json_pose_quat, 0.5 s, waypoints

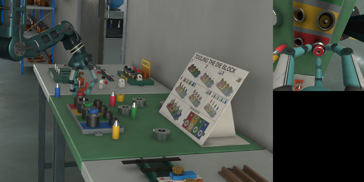R 328 121 881, 0 0 -100, -95 32 0, 45, tips 0 -31 152, 27 15 152, -26 15 152. Base. Camera -14 -1561 1296, 32 92 -23, 95 -31 6
{"arm": {"position": [0.328, 0.121, 0.881], "rotation": [0.002, 0.585, -0.811, 0.001], "gripper": 0.045, "thumb": [0.000, -0.031, 0.152], "index": [0.027, 0.015, 0.152], "middle": [-0.026, 0.015, 0.152]}, "base": [0.000, 0.000, 0.000]}

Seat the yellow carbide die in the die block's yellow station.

{"arm": {"position": [0.335, 0.125, 0.902], "index": [0.026, 0.015, 0.152], "middle": [-0.027, 0.015, 0.152]}}
